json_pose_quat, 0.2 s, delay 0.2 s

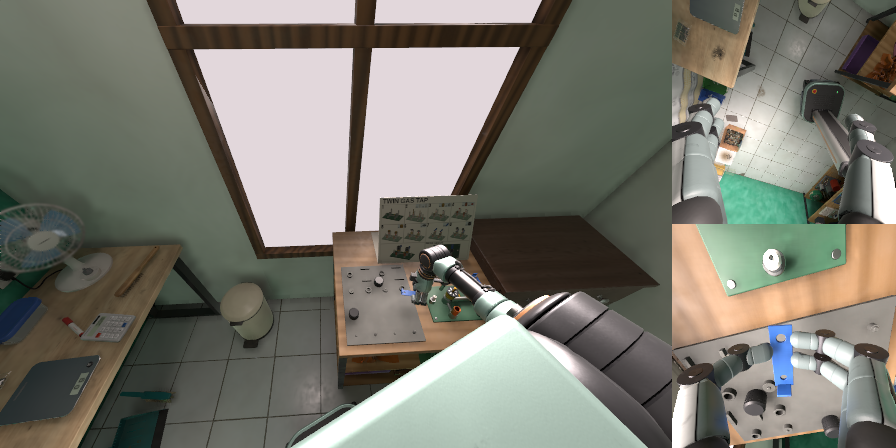R 355 -483 56, -2 1 -100, -83 56 2, 16, tips 0 -19 130, 12 14 131, -12 14 131. L 389 453 521, 1 -1 -100, 0 -100 1, 126, tips 0 75 145, 12 -74 147, -12 -74 147. Base. Head -26 46. Camera 126 -34 862, 63 -30 -72, -43 -90 0
{"right": {"position": [0.355, -0.483, 0.056], "rotation": [0.004, 0.471, -0.882, -0.010], "gripper": 0.016, "thumb": [0.000, -0.019, 0.130], "index": [0.012, 0.014, 0.131], "middle": [-0.012, 0.014, 0.131]}, "left": {"position": [0.389, 0.453, 0.521], "rotation": [0.004, 1.000, 0.000, 0.006], "gripper": 0.126, "thumb": [0.000, 0.075, 0.145], "index": [0.012, -0.074, 0.147], "middle": [-0.012, -0.074, 0.147]}, "base": [0.000, 0.000, 0.000], "head": [-0.449, 0.801]}

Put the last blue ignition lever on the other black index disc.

{"right": {"position": [0.337, -0.528, 0.099], "rotation": [-0.001, 0.191, -0.982, -0.006], "gripper": 0.001, "thumb": [0.000, -0.015, 0.128], "index": [0.012, 0.012, 0.129], "middle": [-0.012, 0.012, 0.129]}, "left": {"position": [0.389, 0.452, 0.521], "rotation": [0.004, 1.000, 0.000, 0.007]}}
